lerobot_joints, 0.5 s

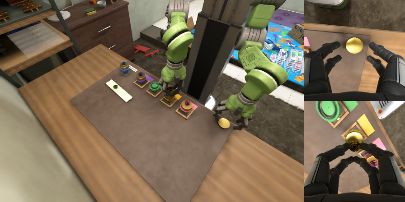R joints -34 3 46 56 131 133 24, 465 64 118, 0 0 -100, -78 62 0, 20, tips 19 -17 146, 18 19 146, -18 3 147, -18 -7 146. L joints 22 -15 30 92 129 136 20, 396 325 63, 0 0 -100, -6 100 0, 64, tips 19 40 146, 18 -40 146, -18 -40 146, -18 40 147. Torso joints 769. Base. Camera 816 277 606, -42 -40 -81, -66 75 -3
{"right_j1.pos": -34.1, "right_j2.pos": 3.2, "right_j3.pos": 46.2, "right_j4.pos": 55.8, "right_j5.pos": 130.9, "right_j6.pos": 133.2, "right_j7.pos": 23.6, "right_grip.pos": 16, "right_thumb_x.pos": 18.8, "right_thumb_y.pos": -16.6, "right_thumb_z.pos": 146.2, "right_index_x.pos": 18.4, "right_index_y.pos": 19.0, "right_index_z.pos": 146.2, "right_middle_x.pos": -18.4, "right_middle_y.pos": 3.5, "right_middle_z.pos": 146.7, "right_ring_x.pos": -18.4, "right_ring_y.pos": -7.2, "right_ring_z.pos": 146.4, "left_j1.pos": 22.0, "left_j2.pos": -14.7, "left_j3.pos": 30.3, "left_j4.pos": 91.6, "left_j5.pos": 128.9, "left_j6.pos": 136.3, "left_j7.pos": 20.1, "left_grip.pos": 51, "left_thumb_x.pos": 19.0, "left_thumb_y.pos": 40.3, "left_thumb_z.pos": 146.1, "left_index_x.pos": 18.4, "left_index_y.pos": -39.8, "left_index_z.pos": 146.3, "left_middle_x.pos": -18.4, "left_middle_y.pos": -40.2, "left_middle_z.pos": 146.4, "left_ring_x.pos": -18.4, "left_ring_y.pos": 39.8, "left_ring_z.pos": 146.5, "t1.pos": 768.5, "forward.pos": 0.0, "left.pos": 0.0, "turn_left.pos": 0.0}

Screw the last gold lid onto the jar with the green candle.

{"right_j1.pos": -34.1, "right_j2.pos": 4.1, "right_j3.pos": 43.0, "right_j4.pos": 56.0, "right_j5.pos": 133.3, "right_j6.pos": 129.6, "right_j7.pos": 25.9, "right_grip.pos": 3, "right_thumb_x.pos": 18.8, "right_thumb_y.pos": -5.5, "right_thumb_z.pos": 142.1, "right_index_x.pos": 18.4, "right_index_y.pos": 1.7, "right_index_z.pos": 139.9, "right_middle_x.pos": -18.4, "right_middle_y.pos": -13.6, "right_middle_z.pos": 137.7, "right_ring_x.pos": -18.4, "right_ring_y.pos": 8.8, "right_ring_z.pos": 138.4, "left_j1.pos": 22.0, "left_j2.pos": -12.8, "left_j3.pos": 25.3, "left_j4.pos": 90.4, "left_j5.pos": 133.8, "left_j6.pos": 128.9, "left_j7.pos": 25.1, "left_grip.pos": 43, "left_thumb_x.pos": 18.0, "left_thumb_y.pos": 35.3, "left_thumb_z.pos": 146.1, "left_index_x.pos": 18.4, "left_index_y.pos": -34.8, "left_index_z.pos": 146.3, "left_middle_x.pos": -18.4, "left_middle_y.pos": -35.2, "left_middle_z.pos": 146.4, "left_ring_x.pos": -18.4, "left_ring_y.pos": 34.8, "left_ring_z.pos": 146.5, "t1.pos": 768.6, "forward.pos": -0.1, "left.pos": 0.1, "turn_left.pos": 0.0}
